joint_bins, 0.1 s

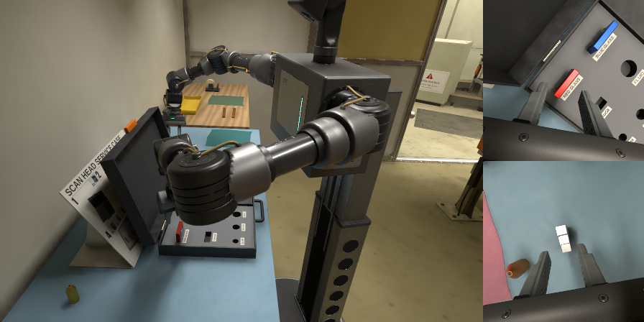R joints 93 65 -123 69 -55 30 21, 490 -565 96, 7 33 -94, 98 -20 0, 37. L joints 85 24 -101 108 -59 -11 95, 484 65 121, 9 -33 -94, -97 -24 0, 44. Torso joints 849. Base. Camera 458 786 697, -20 -86 -47, -98 21 3

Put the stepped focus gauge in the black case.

130 128 128 129 126 128 128 87 130 132 128 120 129 129 136 103 125 128 128 128
